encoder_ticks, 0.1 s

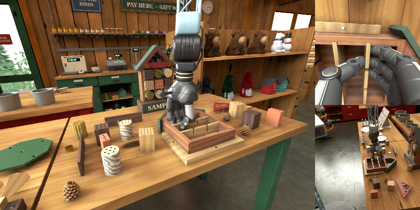R joints 2 72 3 108 52 -6 -29, 617 -3 62, 8 -4 -100, 92 -39 9, 2, tips 0 -15 175, 30 11 178, 0 11 178, -30 10 178. Torso joints 862. Base. Camera 317 434 325, 66 -67 -33, -72 -69 -5
2071,2864,2083,3274,2635,1975,1712,2,0,-15,175,30,11,178,0,11,178,-30,10,178,862,0,0,2048

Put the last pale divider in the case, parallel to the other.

2071,2864,2083,3274,2631,1975,1716,0,0,-4,171,30,5,176,0,5,176,-30,4,176,862,0,0,2048
